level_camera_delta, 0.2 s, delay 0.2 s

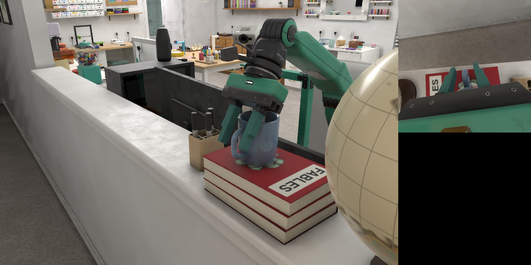R 56 243 565, -42 82 -38, -67 0 74, 40. Camera 389, -1 37 93, 100 4 0

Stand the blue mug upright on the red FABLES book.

R524452522498500502500
